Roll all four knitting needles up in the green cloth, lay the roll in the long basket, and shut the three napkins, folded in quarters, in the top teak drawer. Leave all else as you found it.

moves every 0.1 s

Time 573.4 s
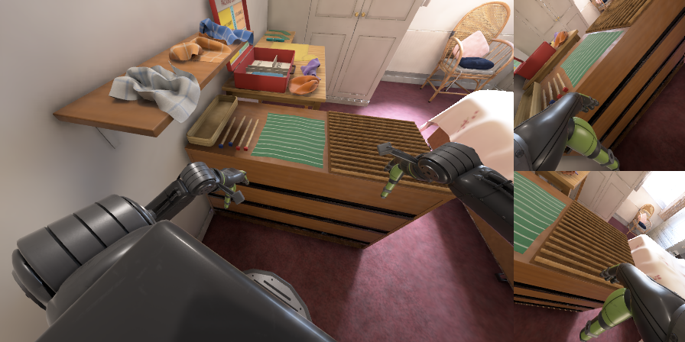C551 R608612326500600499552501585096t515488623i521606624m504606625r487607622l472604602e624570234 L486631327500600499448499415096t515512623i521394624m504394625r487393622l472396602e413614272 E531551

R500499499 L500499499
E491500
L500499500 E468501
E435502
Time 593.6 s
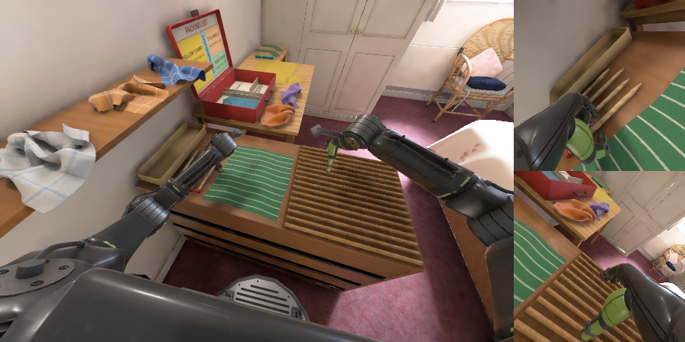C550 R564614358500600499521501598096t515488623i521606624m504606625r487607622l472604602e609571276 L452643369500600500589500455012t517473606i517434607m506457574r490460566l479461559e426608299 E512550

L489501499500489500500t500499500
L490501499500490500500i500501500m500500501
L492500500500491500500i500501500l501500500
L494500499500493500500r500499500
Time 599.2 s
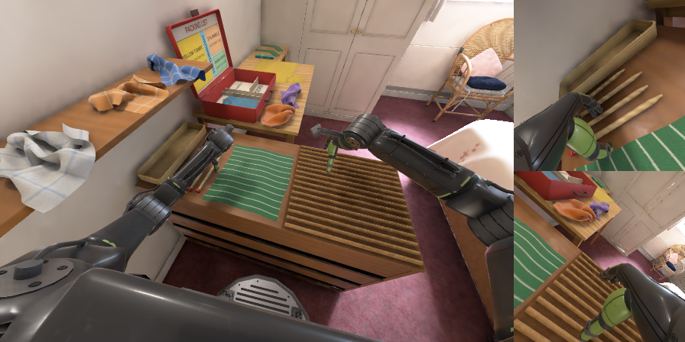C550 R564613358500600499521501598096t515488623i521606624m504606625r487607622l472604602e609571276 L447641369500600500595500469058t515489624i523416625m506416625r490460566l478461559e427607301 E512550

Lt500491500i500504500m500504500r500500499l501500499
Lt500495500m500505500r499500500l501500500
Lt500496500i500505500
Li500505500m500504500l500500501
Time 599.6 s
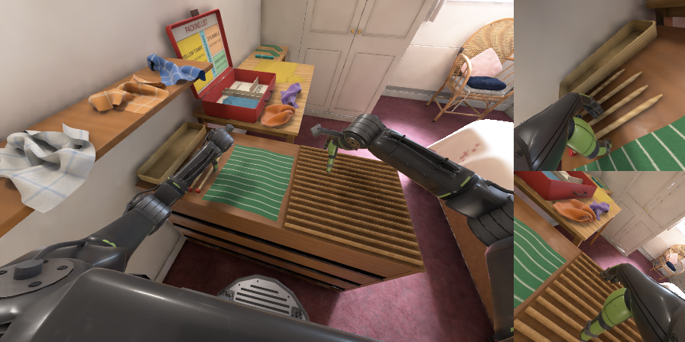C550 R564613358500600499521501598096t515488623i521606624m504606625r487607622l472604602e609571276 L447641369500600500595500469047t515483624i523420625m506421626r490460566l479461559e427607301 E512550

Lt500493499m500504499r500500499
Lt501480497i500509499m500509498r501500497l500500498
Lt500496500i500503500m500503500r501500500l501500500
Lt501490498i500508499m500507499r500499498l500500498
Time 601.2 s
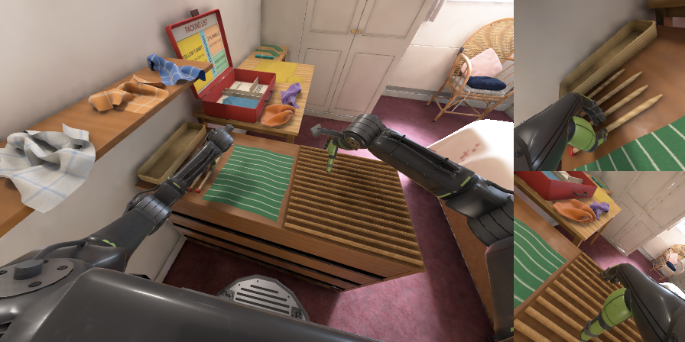C550 R564613358500600499521501598096t515488623i521606624m504606625r487607622l472604602e609571276 L447641369500600500595500469006t516461621i523441624m506440623r490460564l479461558e427607301 E512550

Lt500507502i501497501m500498501r500500502l500500501
Lr500500502l500500502
L500501499r500500502
L500505499t499504501m500498501
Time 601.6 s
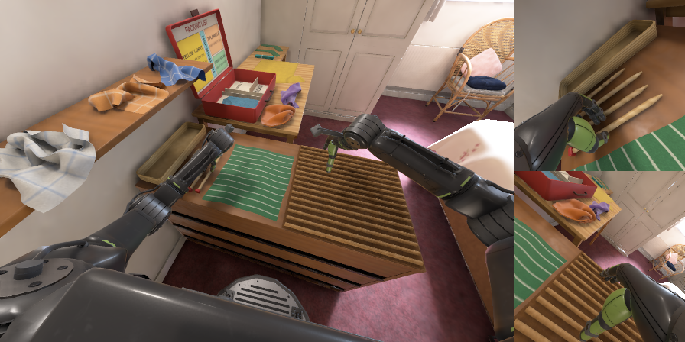C550 R564613358500600499521501598096t515488623i521606624m504606625r487607622l472604602e609571276 L447642369500600500595500469019t515470624i524436625m506436625r490460566l478461559e427607301 E512550

L500507499
L500507499
L500506499
L500505499
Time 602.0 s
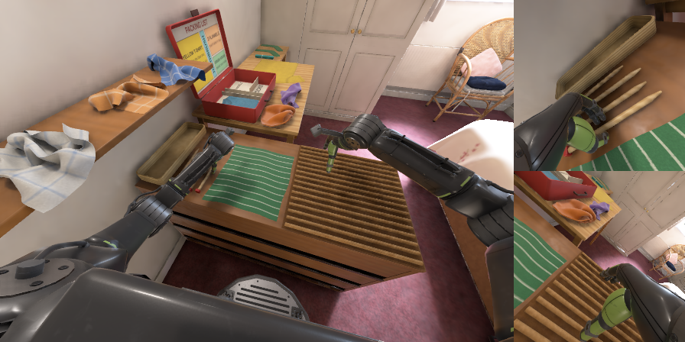C550 R564613358500600499521501598096t515488623i521606624m504606625r487607622l472604602e609571276 L447645369500600500595500469019t515471624i524436625m506437625r490460566l478461559e427608300 E512550

L500504499
L500504499
Lm500498501
L500504499m500497501
hold
Lm501497502
Lm501496502
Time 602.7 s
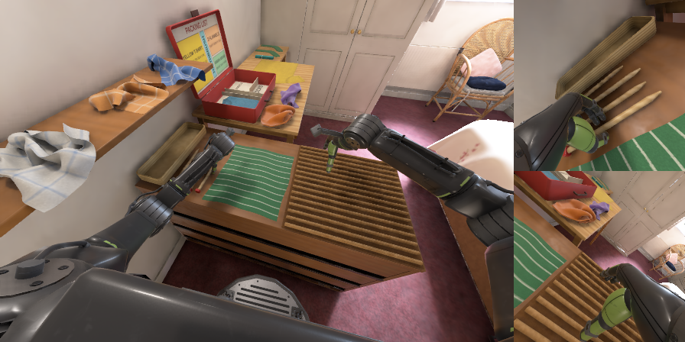C550 R564613359500600499521501598096t515488623i521606624m504606625r487607622l472604602e609571277 L447645370499600501595501470019t515471624i524436625m506437625r490460566l478461559e428608300 E512550

L500503499
L500500499
L500499499t500497499m500499500
Lt501493498i499502499m500502499r500500499l500500499
Lt501489497i499504499m500505498r500500497l501500497
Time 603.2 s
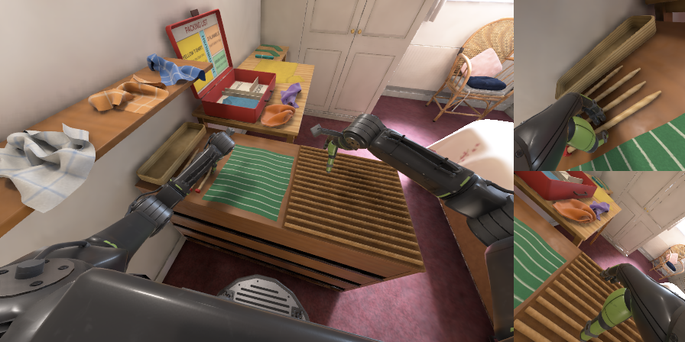C550 R564613359500600499521501598096t515488623i521606624m504606625r487607622l472604602e609571277 L447645370499600500595501469014t515466623i523437624m506437624r490460565l478461558e428608300 E512550

Lt501490498i499504499
Lt500494499r500500497l501499497
Lt500498500r500500497
Lt500498499i500502500m499502500l500500498
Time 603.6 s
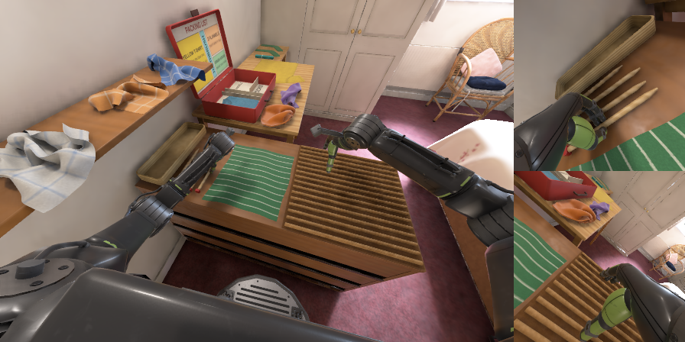C550 R564613358500600499521501598096t515488623i521606624m504606625r487607622l472604602e609571276 L447645369500600500595500469007t516461623i523439624m507440624r490460561l479460555e428608300 E512550

Lt500499500i500501500m500501500r500499497l500500498
Lr500499498l500499499
Li500501500m500501500r500499499
Li500502500m500502500
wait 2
Lt500497500
hold
L500498499t500497499i500502500m500502500r499499501
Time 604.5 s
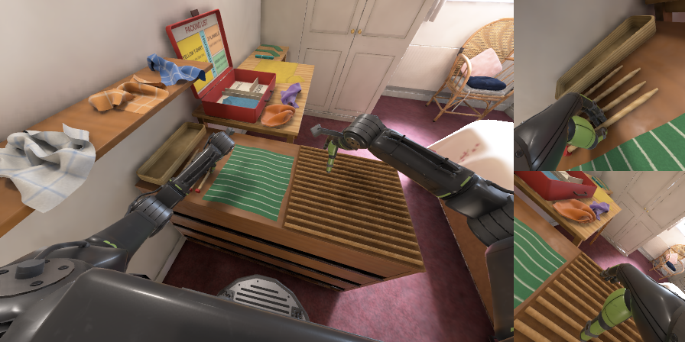C550 R564613358500600499521501598096t515488623i521606624m504606625r487607622l472604602e609571276 L447645370500600500595500469006t516462624i523440625m507440624r490459559l479459554e428608300 E512550

L501494499t500496499i500503500m500503500
L504489500501500501500e492488509
L504487500502500502500i500503499m499503499e481474517
L500489498501500502500t500497499i500503499m499502499r500500499e479470517
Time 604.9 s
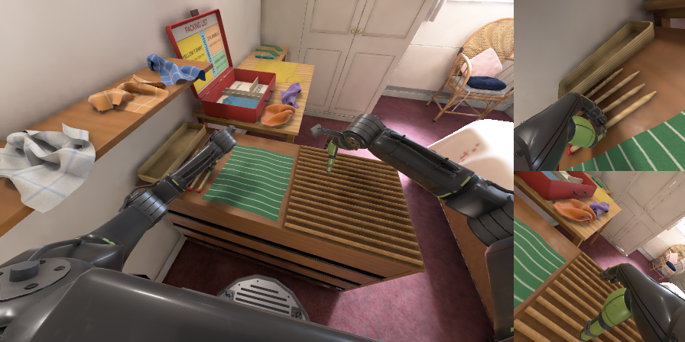C550 R564613358500600499521501598096t515488623i521606624m504606625r487607622l472604602e609571276 L449641370498600502595502469000t516458623i523443625m506443624r490458560l479459554e424602304 E512550

L499491497t499502502i500503501m500503501r500502506l500502506e487478512
L500493498499500501500t499502502e495488507
L500496499t499500502i500503501m500503501
L500498499500500500500t501500500i500501500m500501500
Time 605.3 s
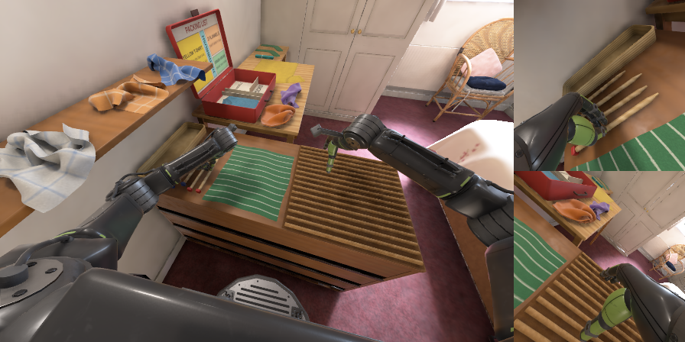C550 R564613358500600499521501598096t515488623i521606624m504606625r487607622l472604602e609571276 L448639369496600501595504469000t515459625i523446626m506447625r490460566l478461559e420596307 E512550

Lt501494498i500504499m500503499r500499499l501500499
Lt501490497i499506498m500505498r500500497l501500497
Lt501489496i499506498m500506498
Lt500495498i499503499m500502499r500500497l501499497
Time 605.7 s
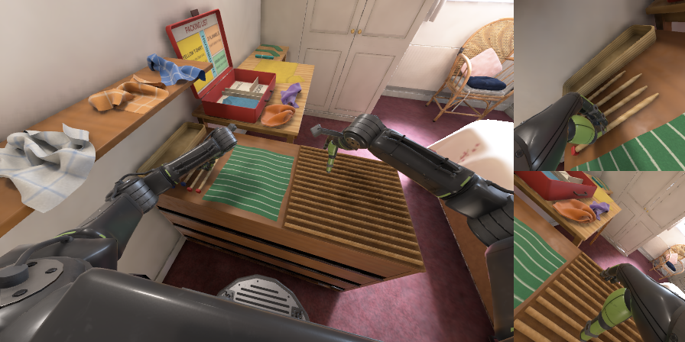C550 R564613358500600499521501598096t515488623i521606624m504606625r487607622l472604602e609571276 L448639369496600501595504469000t515456624i524448625m506449625r490460563l479461557e420596307 E512550

R500496499e499497501 L500500499t500498499i499502499r500500497e501497500
R500491499e499492501 Lr500499497l500499498e502494499
R500486499e499487501 Lt500497499i500502499e502491498
R500484499e499485501 Lr500499499e503490498
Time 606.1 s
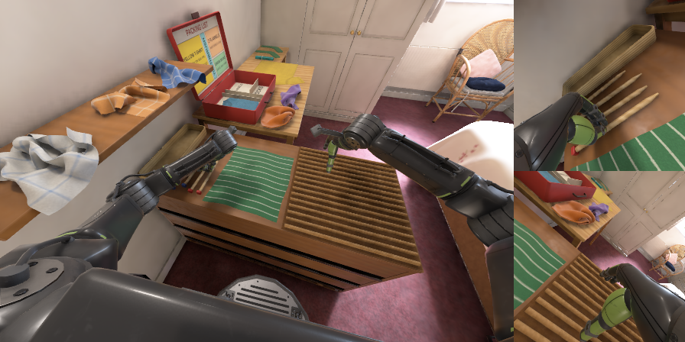C550 R561612356500600499522501598096t515488623i521606624m504606625r487607622l472604602e606570274 L446641367496600501595504469000t515457624i523448625m506449625r490459560l479460555e417596304 E512550

R500484499e499485500 L500499499r500499500e503490498
R500487499e499488500 Le503491498
R500491499e499492501 L500498499
hold
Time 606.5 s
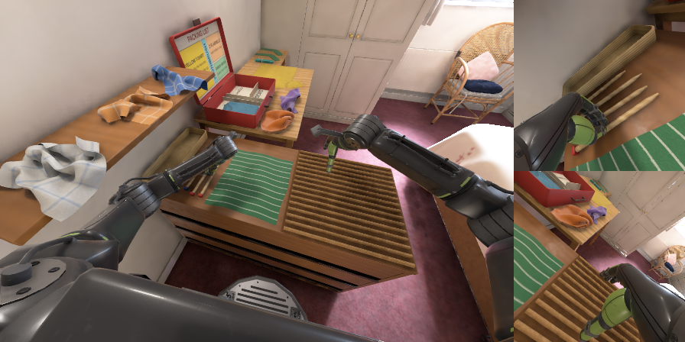C550 R565613360500600499520501598096t515488623i521606624m504606625r487607622l472604602e611570278 L449647369496600501595504470000t515457624i524448625m506449625r490459560l479460554e422598305 E512550

L500499499
hold
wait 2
Le508510495
Le515519489
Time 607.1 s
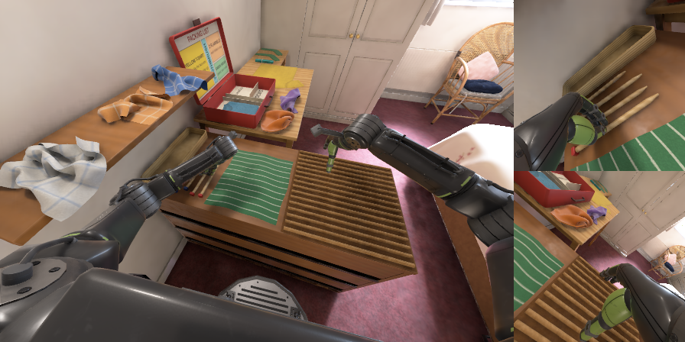C550 R564612361500600499521501598096t515488623i521606624m504606625r487607622l472604602e610570279 L449646371497600501595504469000t515457624i524448625m506449625r490459560l479460554e422599306 E512550

Le518522487
Le519520488
Le521519488
Le523518488
